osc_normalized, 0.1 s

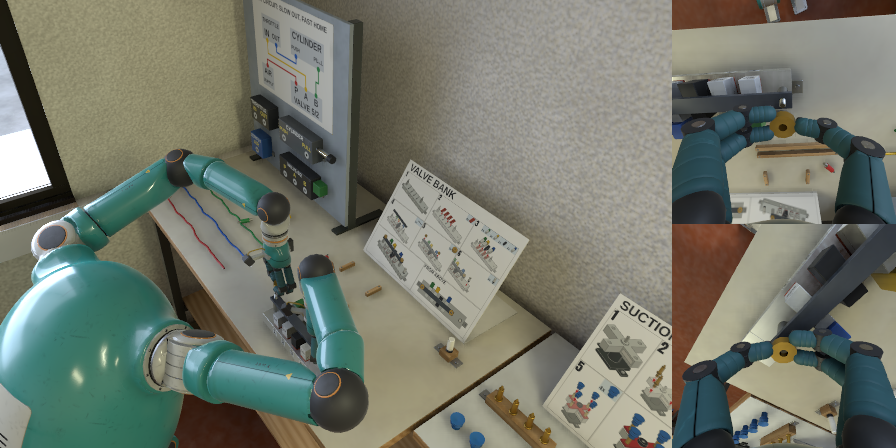R 342 -328 83, 2 -4 -100, 88 48 0, 17, tips 0 -19 130, 12 13 130, -12 16 131. L 406 -129 109, -1 1 -100, 36 93 0, 18, tips 0 19 129, 12 -16 130, -12 -17 131. Base. Camera -255 -853 1048, 61 50 -61, 64 -77 1

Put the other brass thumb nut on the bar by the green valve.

[0.000, 0.000, 0.000, 0.000, 0.000, 0.000, 0.97, 0.000, 0.000, 0.000, 0.000, 0.000, 0.000, 0.000, 0.000, 0.000, -0.001, -0.001, -0.011, 0.000, 0.000, 0.000, 0.95, 0.000, 0.000, 0.000, 0.000, 0.000, 0.000, 0.000, 0.000, 0.000, 0.000, 0.000, 0.000]
